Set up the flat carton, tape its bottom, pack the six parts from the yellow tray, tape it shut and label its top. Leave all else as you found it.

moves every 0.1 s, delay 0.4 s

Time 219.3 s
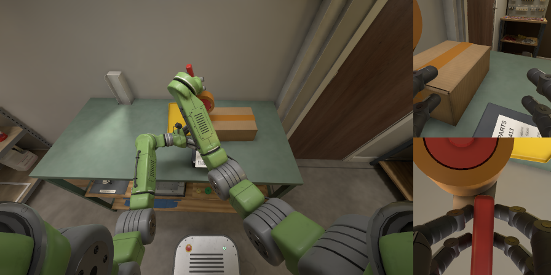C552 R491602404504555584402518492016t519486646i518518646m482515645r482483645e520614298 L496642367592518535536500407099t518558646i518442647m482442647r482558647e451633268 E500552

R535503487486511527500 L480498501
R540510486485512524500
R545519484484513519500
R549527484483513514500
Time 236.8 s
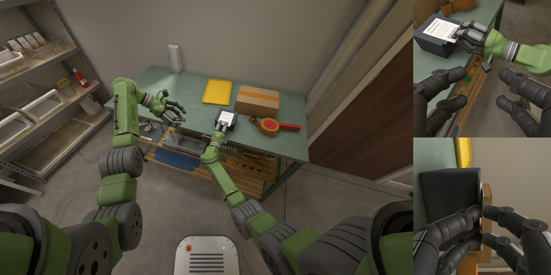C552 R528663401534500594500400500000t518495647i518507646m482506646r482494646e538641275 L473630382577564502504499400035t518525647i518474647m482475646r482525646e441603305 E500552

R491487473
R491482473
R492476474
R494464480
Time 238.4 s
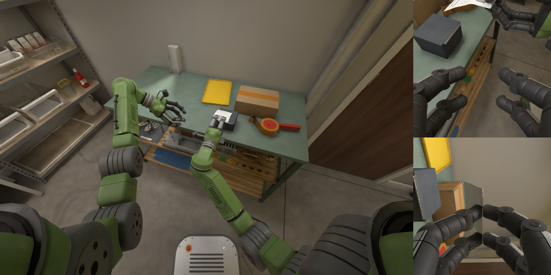C552 R519629378533500594500400500000t518495647i518507646m482506646r482494646e543643258 L473630382577564502504499400035t518525647i518474647m482475646r482525646e441603306 E500552

R497499500497476498500 L501496498
R497498500498482499500
R498498500499485499500 L500498500
R499499501499487499500
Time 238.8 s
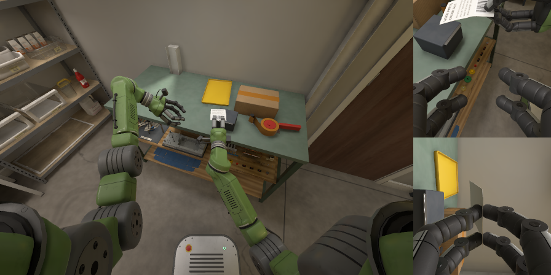C552 R517631379500505600496400505000t518495647i518507646m482506646r482494646e550643250 L472628382577564502504499400035t518525647i518474647m482475646r482525646e440602306 E500552

R500499501499487499500e499491503 L500498499e500500501
R498500500498485499500 L500497498e500498500
R496500501498481498500e499505506 L500496498e500497501
R495498501498477498500 L501497499
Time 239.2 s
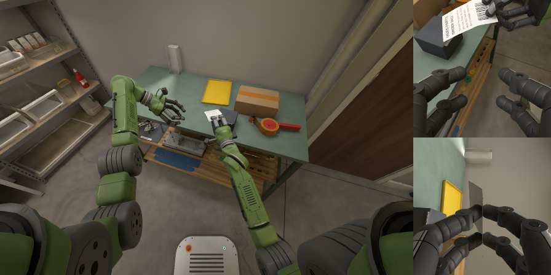C552 R515630380475508596492401507000t518495647i518507646m482506646r482494646e552637246 L472627382577564502504499400035t518525647i518474647m482475646r482525646e441601306 E500552

R494496503497473498500 L501495500
R494499504496470497500 L501495499
R494499504496467497500 L500494499
R494499504495466497500 L500495499
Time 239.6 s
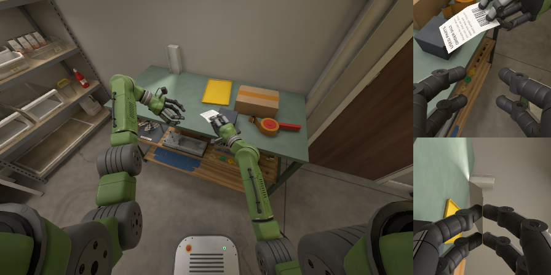C552 R513631381453512587488401507000t518495647i518507646m482506646r482494646e552637249 L472626382577564502504499400035t518525647i518474647m482475646r482525646e440601306 E500552

R494499504495467497500 L500495499
R493499504495467496500 L500495498
R492499504496468496500t501509495i499488495m499488494r499511494 L500495498
R493499505496469497500 L500495498499500500500
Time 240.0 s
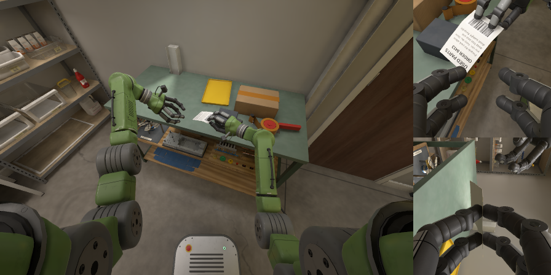C552 R510631381420518558482402505000t518495647i518507646m482506646r482494646e554635266 L472624382577564502504499400035t518525647i518474647m482475646r482525646e440600306 E500552

R494499503497476497500 L500495499
R497497500498487498500
hold
hold
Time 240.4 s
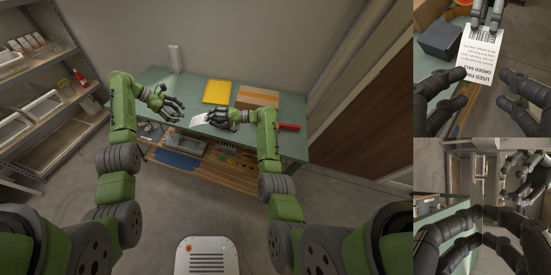C552 R506631382404524513476403501000t519495646i518507646m482506646r482494646e558623294 L472623382577564502504499400035t518525647i518474647m482475646r482525646e440599306 E500552

hold
hold
R500500500
R499501500e500504502 L501500499e500498502
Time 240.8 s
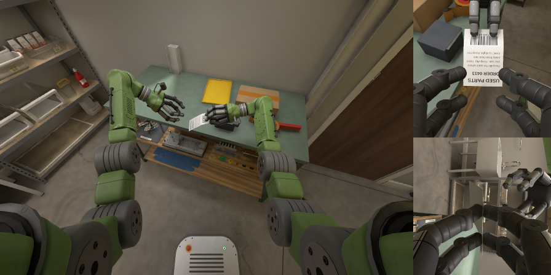C552 R505631382403526496474403500000t519495646i518507646m482506646r482494646e559612307 L472622382577564502504498400035t518525647i518474647m482475646r482525646e440597306 E500552

hold
hold
hold
hold
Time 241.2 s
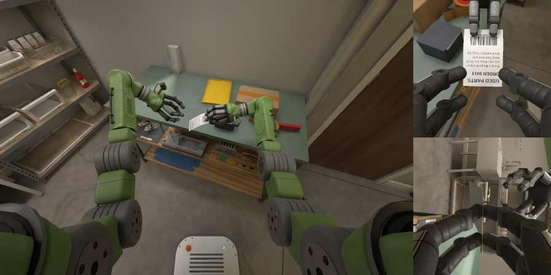C552 R505631383403526496474403500000t519495646i518507646m482506646r482494646e558612308 L472622382577564502504499400035t518525647i518474647m482475646r482525646e440597306 E500552

hold
B503499498
B509497494
B516495490
